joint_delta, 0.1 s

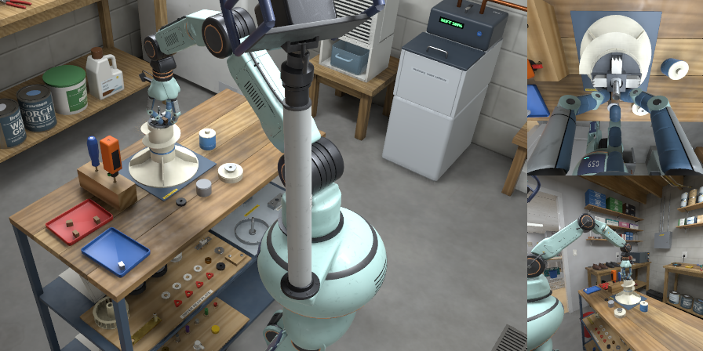R joints 24 40 78 3 56 108, 538 -244 989, 1 0 -100, -70 -72 -1, 18, tips 0 -17 146, 15 8 147, -15 9 146. Torso joints 311. Base. Camera -331 1098 2045, 29 -72 -63, -92 -40 3

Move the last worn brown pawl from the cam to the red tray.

R500500500500500500496t500501500i498499500m502499500 B500500500
